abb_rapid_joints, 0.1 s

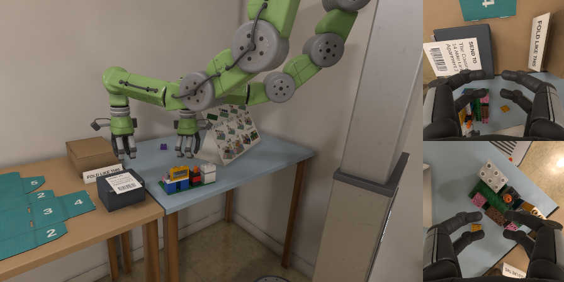R joints -39 15 19 59 141 118 62, 443 105 98, -4 -1 -100, -47 89 1, 33, tips 18 -24 130, 18 24 131, -18 24 131, -18 -24 130. L joints 13 11 31 54 140 118 -69, 545 308 118, -1 0 -100, 96 -28 -1, 23, tips 19 19 130, 18 -20 130, -18 -19 131, -18 19 131. Torso joints 839. Base. Camera -188 696 467, 62 -71 -34, -74 -67 3
T_ROB_R: MoveAbsJ [-39.3,15.5,19.1,59.5,141.3,117.8,62.1], vmax, fine, tool0;
T_ROB_R: g_MoveTo 32.5;
T_ROB_R: Set_thumb [18.2,-24.4,130.2];
T_ROB_R: Set_index [18.4,24.1,130.7];
T_ROB_R: Set_middle [-18.4,23.7,130.5];
T_ROB_R: Set_ring [-18.4,-23.8,130.5];
T_ROB_L: MoveAbsJ [13.0,10.5,30.8,54.2,139.9,117.8,-69.3], vmax, fine, tool0;
T_ROB_L: g_MoveTo 23.0;
T_ROB_L: Set_thumb [18.5,19.3,130.4];
T_ROB_L: Set_index [18.4,-19.7,130.2];
T_ROB_L: Set_middle [-18.4,-18.9,130.5];
T_ROB_L: Set_ring [-18.4,19.3,130.7];
Set_torso [839.1];
Set_base [0.0,0.0,0.0];

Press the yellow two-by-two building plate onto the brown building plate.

T_ROB_R: MoveAbsJ [-39.5,2.0,26.7,71.2,135.9,126.6,57.1], vmax, fine, tool0;
T_ROB_R: g_MoveTo 32.2;
T_ROB_R: Set_thumb [18.2,-24.3,130.2];
T_ROB_R: Set_index [18.4,24.0,130.8];
T_ROB_R: Set_middle [-18.4,23.8,130.3];
T_ROB_R: Set_ring [-18.4,-23.8,130.1];
T_ROB_L: MoveAbsJ [8.5,9.3,31.5,54.5,140.2,117.5,-74.1], vmax, fine, tool0;
T_ROB_L: g_MoveTo 22.8;
T_ROB_L: Set_thumb [18.5,19.4,130.4];
T_ROB_L: Set_index [18.4,-19.2,130.3];
T_ROB_L: Set_middle [-18.4,-18.8,130.1];
T_ROB_L: Set_ring [-18.4,19.3,130.0];
